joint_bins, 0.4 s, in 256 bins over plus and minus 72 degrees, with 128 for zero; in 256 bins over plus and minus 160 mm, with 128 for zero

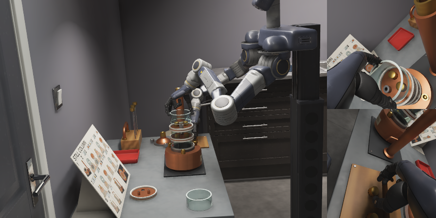R joints 79 66 -115 83 112 -48 -81, 406 -283 45, 2 5 -100, 35 93 5, 36, tips 15 22 124, 24 72 125, 6 72 125, -10 40 66, -22 39 59. L joints 27 64 -71 109 37 -95 54, 481 48 271, 0 0 -100, -98 18 0, 93, tips 15 7 124, 24 -102 125, 6 -100 126, -10 -43 56, -22 -42 51. Torso joints 613. Base. Camera 487 1875 753, 4 -97 -24, -100 -2 -8

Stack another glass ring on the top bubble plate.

128 128 128 128 128 128 128 95 128 128 128 128 128 128 128 128 128 128 128 128 128 128 128 129 124 124 127 125 131 127 209 127 128 129 128 129 128 128 128 128 128 128 128 128 128 128 128 128 128 128
